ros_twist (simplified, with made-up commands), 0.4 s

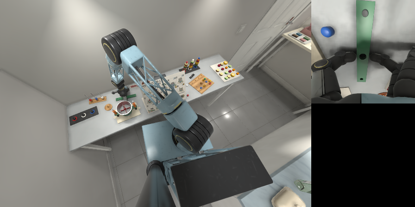R 630 375 3, 2 0 -100, 100 4 2, 34, tips 0 -30 157, 30 124 157, 0 27 160, -30 124 158. Base. Camera 1 189 982, 44 -10 -89, -22 -97 0

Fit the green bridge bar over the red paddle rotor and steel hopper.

twist: {linear: {x: 0.000, y: 0.000, z: 0.000}, angular: {x: 0.00, y: 0.00, z: 0.00}}
gripper: {position: 0.013}
thumb: {thumb_x: 0.000, thumb_y: 0.001, thumb_z: -0.005}
index: {index_x: 0.000, index_y: 0.000, index_z: 0.000}
middle: {middle_x: 0.000, middle_y: -0.013, middle_z: -0.004}
ring: {ring_x: 0.000, ring_y: 0.000, ring_z: 0.000}
cmd_vel: {linear: {x: 0.000, y: 0.000}, angular: {z: 0.000}}
